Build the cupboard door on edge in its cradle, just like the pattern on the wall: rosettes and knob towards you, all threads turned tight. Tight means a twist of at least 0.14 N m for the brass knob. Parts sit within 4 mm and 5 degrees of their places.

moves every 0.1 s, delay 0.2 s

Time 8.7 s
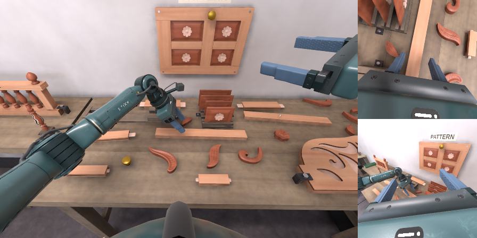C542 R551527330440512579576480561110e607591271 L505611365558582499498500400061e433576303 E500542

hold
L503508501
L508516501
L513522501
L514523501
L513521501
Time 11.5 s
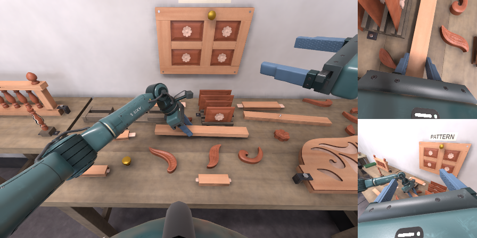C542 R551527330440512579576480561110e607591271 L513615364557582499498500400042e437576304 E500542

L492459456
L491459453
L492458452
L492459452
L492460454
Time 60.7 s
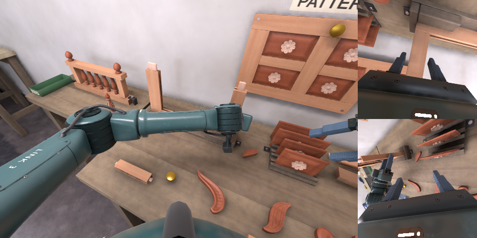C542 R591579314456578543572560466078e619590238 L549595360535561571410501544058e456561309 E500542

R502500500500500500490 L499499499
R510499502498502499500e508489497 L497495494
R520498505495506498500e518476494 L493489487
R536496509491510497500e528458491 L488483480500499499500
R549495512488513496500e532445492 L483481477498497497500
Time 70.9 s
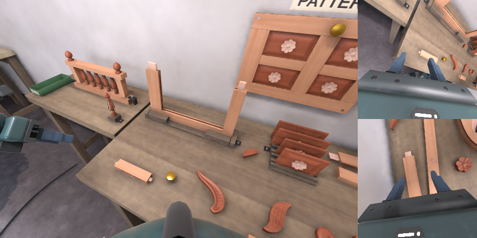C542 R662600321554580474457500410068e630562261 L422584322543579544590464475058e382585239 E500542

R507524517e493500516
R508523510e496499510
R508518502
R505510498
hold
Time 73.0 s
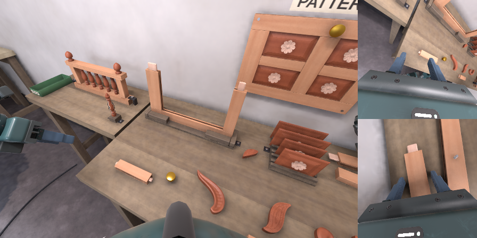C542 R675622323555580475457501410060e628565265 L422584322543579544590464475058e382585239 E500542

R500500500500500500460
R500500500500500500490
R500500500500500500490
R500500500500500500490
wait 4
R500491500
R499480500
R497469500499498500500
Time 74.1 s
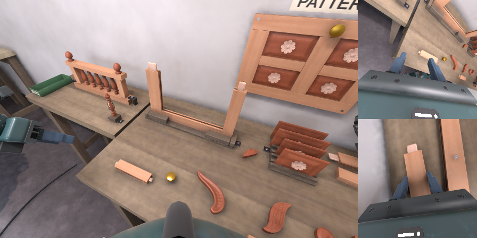C542 R675621323555580475457501410048e628565264 L422584322543579544590464475058e382585239 E500542

R492463501497493501500
R482462502493483504500
R471464503490473506500
R464466503488468506500
R462467504487466506500
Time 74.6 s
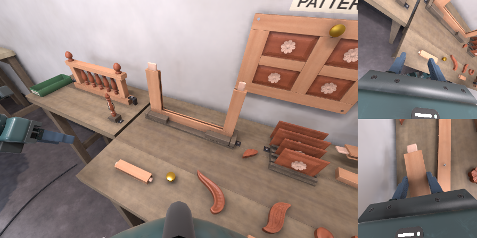C542 R668604324557580481479492403048e632557259 L422584322543579544590464475058e382585239 E500542

R461469505486465506500
R461470506485464505500
R461471507486464503500
R461473509486465502500
R461474510486465501500
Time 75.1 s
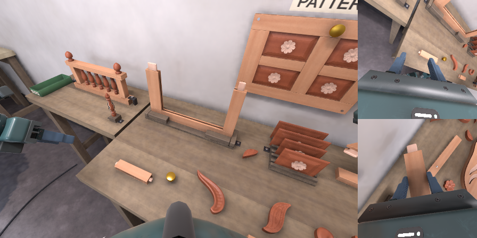C542 R648587326557582497540469414048e634551255 L422584322543579544590464475058e382585239 E500542

R461475512486464500500
R461476512487464499500
R460477513487465497500e495498517
R461479515487465496500e495489519
R461480517487465495500e495485519
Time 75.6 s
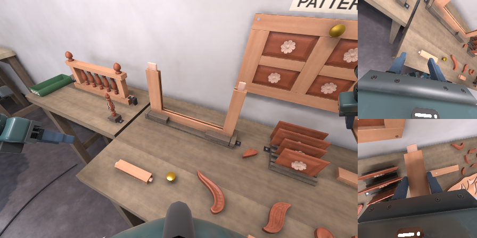C542 R627574331556582513580452464048e632550261 L422584322543579544590464475058e382585239 E500542

R461480517487465494500e493485521
R461482518487465492500e491487523
R461484520487465491500e488488526
R461484521488465490500e487486526
R461485522488466490500e486480523 Le500500499
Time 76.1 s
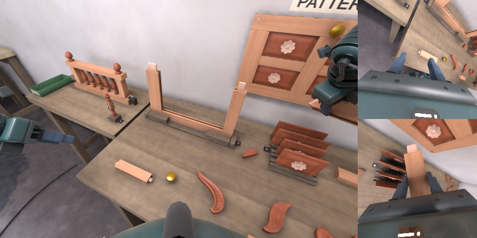C542 R607565340553580529575440529048e628543273 L422584322543579544590464475058e382585239 E500542

R460486523489466488500e485474522
R460488525489466487500e483475522
R460489525489466486500e480481523
R461490527490467485500
R461491528490467484500
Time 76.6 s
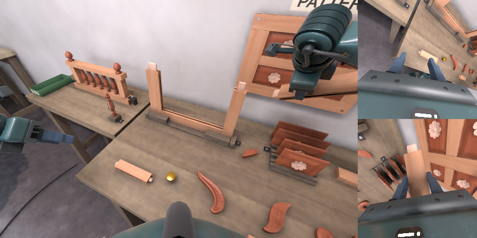C542 R586558352549576544528439574048e619532285 L422584322543579544590464475058e382585239 E500542

R460493529490468482500
R460494530491468481500
R460495532492469480500
R461495533492469480500
R460497534492470479500
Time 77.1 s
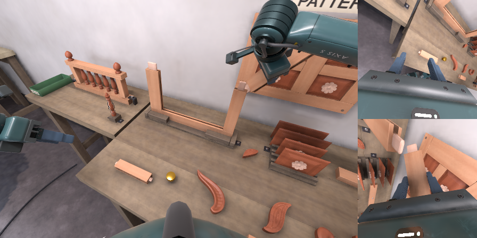C542 R565554368544569558463455581048e605526297 L422584322543579544590464475058e382585239 E500542

R461498534492470478500
R461499534493471478500
R465500532494474480500
R472500525496480484500
R481500517497486489500
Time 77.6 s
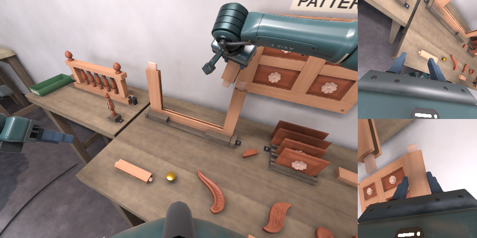C542 R545553385537562569416489554048e588522306 L422584322543579544590464475058e382585239 E500542

R491500508499492494500
R497500503
hold
hold
hold
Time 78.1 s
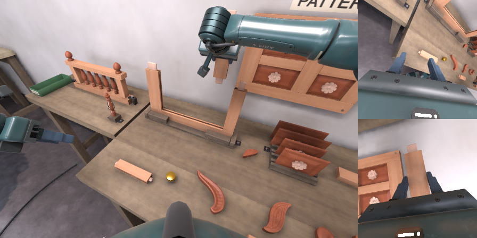C542 R540553390534560573409500542048e584522308 L422584322543579544590464475058e382585239 E500542

B497505500
B492512499
B487520499
B482526499
B479531498
B477533498
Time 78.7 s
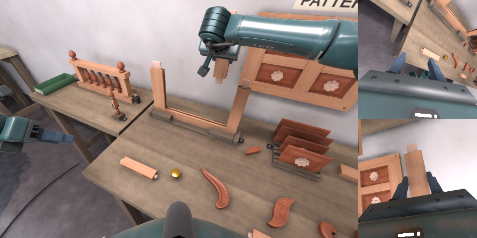C542 R540553390534560573409500542048e583522307 L422584322543579544590464475058e382585239 E500542

B478533498
B479530499
B483525499
R501500500 B487518499
B493511499
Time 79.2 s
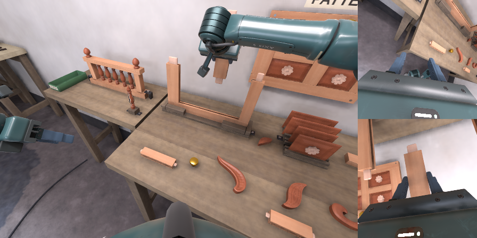C542 R540553390534560573409500542048e584522308 L422584322543579544590464475058e382585239 E500542

hold
hold
hold
hold
hold
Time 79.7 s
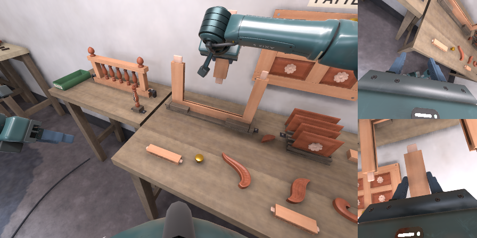C542 R540553389534560573409500542048e584522307 L422584322543579544590464475058e382585239 E500542

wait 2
R500507500
R500516500
R500529500
R499538499
R499546499
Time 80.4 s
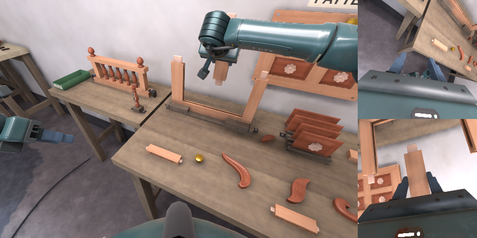C542 R540557390534560573409500542048e584525308 L422584322543579544590464475058e382585239 E500542

R500548500
R501542502
R502533504
R503523507
R503517508
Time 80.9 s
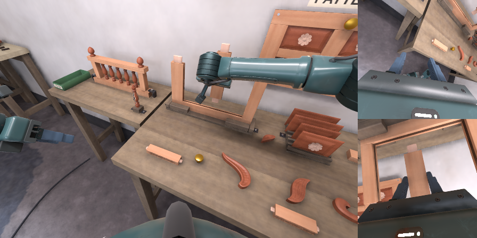C542 R540579390534560573409500542048e583535310 L422584322543579544590464475058e382585239 E500542

R502508505
hold
R500499500
hold
hold
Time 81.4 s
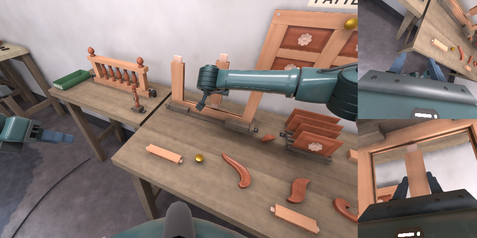C542 R541585393534560573409500542048e583537310 L422584322543579544590464475058e382585239 E500542

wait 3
R501500499500501500500
R502500498501501500500
R502503498
R501506499
R500507500
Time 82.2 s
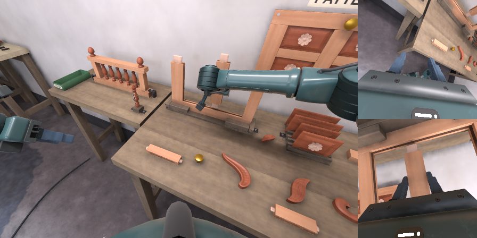C542 R542586392534559573410500543048e583538310 L422584322543579544590464475058e382585239 E500542

R500505500
R500505500
R500505500
R500506500
R500506499
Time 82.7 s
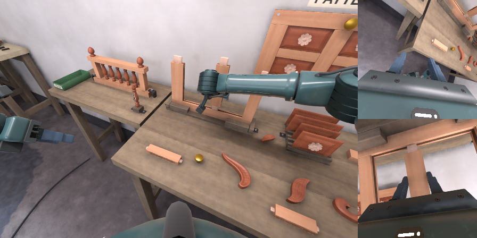C542 R542589392534559573410500543048e583539310 L422584322543579544590464475058e382585239 E500542

R500506499
R500506500
R499508500
R499510500
R500508499
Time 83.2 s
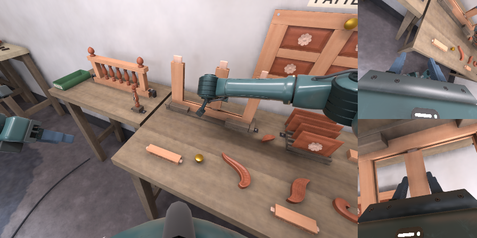C542 R542592392534559573410500543048e582541310 L422584322543579544590464475058e382585239 E500542

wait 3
R500501500
hold
hold
R500501500500501500519
hold
R500500500500500500500
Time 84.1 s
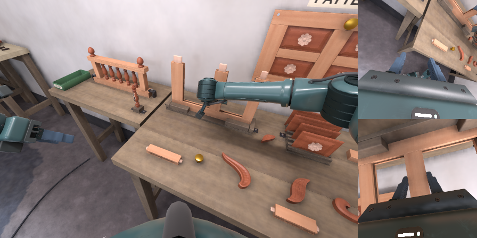C542 R542594392534559573410500543049e582542310 L422584322543579544590464475058e382585239 E500542

hold
hold
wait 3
R501499500
hold
hold
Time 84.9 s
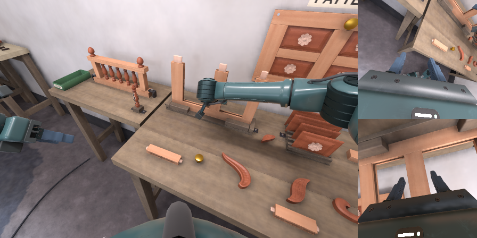C542 R542594392535559573410500543067e582542310 L422584322543579544590464475058e382585239 E500542

hold
R497495494
R494489487
R491482479500501501500
R493479474499502504461
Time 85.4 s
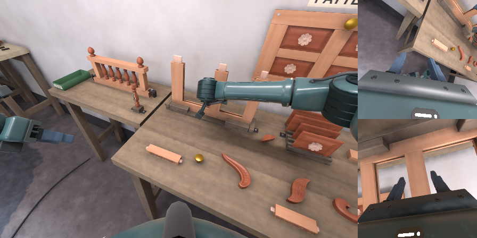C542 R541592390535559573410500543067e583541310 L422584322543579544590464475058e382585239 E500542

R505478472498507512500
R520479471496513521500
R530480471495516528500
R534481472495518531500
R536482473494519531500
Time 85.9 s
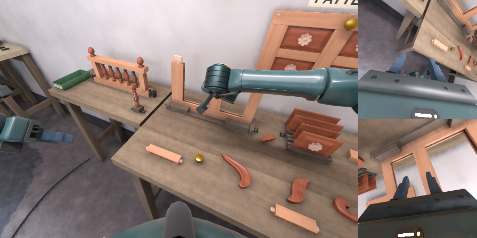C542 R546581375528571565420479556036e597536304 L422584322543579544590464475058e382585239 E500542

R538482473493520531500
R540483474492521530500
R543485476490522529500
R545488478488522527500
R549490481487523525500
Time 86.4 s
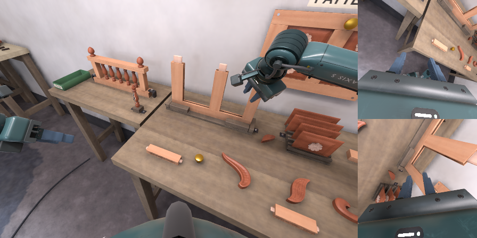C542 R566573362504587549464456582028e619537286 L422584322543579544590464475058e382585239 E500542

R552493484486523523500
R556497487486522521500
R557503493486520519500
R558508498486519516500
R557513504487516512500
